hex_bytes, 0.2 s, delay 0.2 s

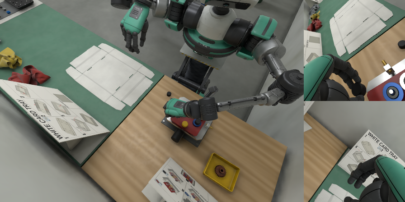R -38 408 463, 0 100 0, -54 0 -84, 23, tips 15 28 124, 24 66 126, 6 66 125, -10 40 66, -21 39 60. L 116 628 287, 0 100 -1, 81 -1 -59, 18, tips 15 -30 124, 24 -64 125, 6 -62 125, -10 -41 57, -21 -40 52. Base. Camera 766, 2 87 49, 100 -3 0

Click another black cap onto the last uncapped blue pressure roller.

800800800800800800C3380080080080080080080080080080080080080080080084781A89C800800800F668008008008008008008028147F5800800800800800800800800800
